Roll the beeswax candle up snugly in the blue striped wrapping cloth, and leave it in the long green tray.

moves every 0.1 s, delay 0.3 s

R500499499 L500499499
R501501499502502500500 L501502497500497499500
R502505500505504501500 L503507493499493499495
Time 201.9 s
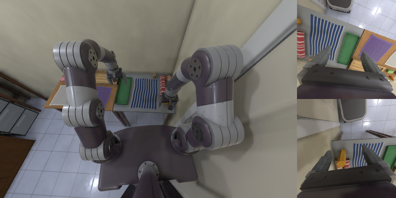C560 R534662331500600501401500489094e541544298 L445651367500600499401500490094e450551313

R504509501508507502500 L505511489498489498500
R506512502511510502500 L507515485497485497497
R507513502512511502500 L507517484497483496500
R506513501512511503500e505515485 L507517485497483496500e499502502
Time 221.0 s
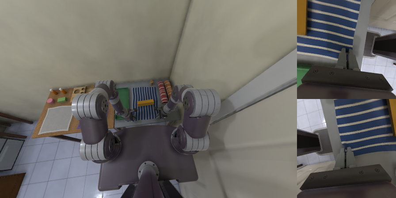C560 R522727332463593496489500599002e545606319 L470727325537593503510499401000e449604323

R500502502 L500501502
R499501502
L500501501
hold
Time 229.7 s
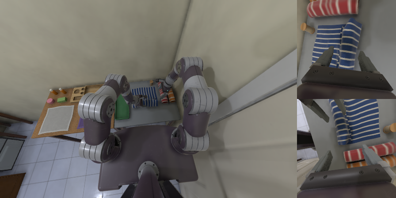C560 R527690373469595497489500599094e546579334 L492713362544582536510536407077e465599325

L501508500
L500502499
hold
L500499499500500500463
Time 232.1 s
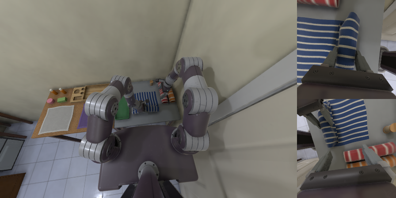C560 R527690373469595497489500599094e546579334 L497720346547588508511503401054e467600329

L497501501487500500500
L498500500495500500500
hold
L500499499502500500500
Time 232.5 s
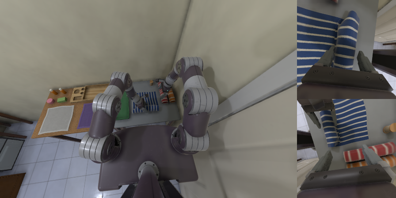C561 R527690373469595497489500599094e546579334 L496721347549586485511477403082e465604335

L500499501509500500500
L500499503516500501500
L499500503519500502500
L499500503520500502496
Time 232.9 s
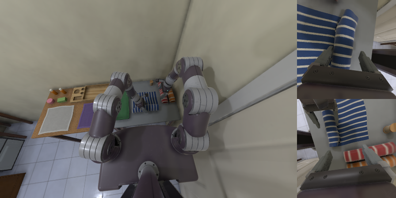C560 R527690373469595496489500599094e546579334 L496721348549587492511485402082e465603335

L499500502521500502500
L499500502521500502496
L499500502521500502500
L499500501519500502500
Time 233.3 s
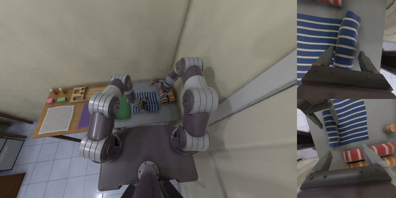C560 R527690373469595496489500599094e546579334 L496721349546587514511510401078e467602329

L498500500512499501500
hold
L500499500501500500500
L500499500500500500466
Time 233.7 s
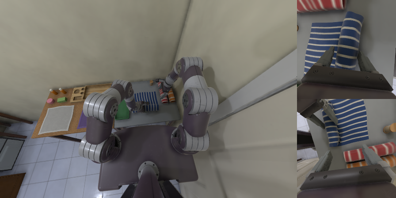C560 R527690373469595497489500599094e546579334 L496721350544582536511535407074e469604321

hold
hold
hold
L500500498499500500500
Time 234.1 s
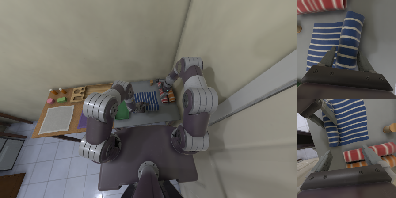C560 R527690373469595497489500599094e546579334 L496721351544582537511536407054e469604321

L500499500492500499500
L500499503484501499500
L499499505480501498500
L498499505479500498500
L499499505480500499500
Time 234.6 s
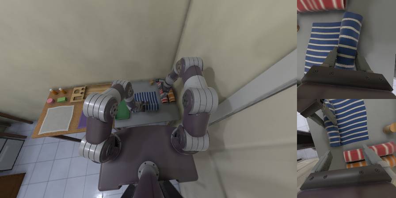C560 R527690373469595497489500599094e546579334 L496721352545585527510525404054e468603325

L499500505480500499500
L499500504480500498500
L498500503481500499528
L498500501488500500500
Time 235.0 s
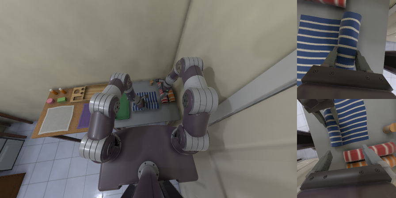C560 R527690373469595497489500599094e546579334 L496721354548587497510491401054e465602334

hold
L500499499
L500499500502500500500
L501499502509500500500
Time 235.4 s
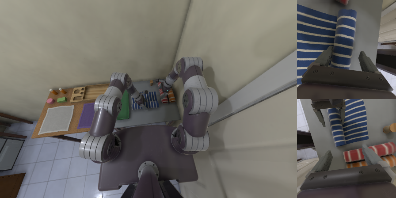C561 R527690373469595497489500599094e546579334 L495721355549586484510476403082e464607337

L501499503517500501500
L499500503520500502500
L499500502520500502496
L499499502520499502500
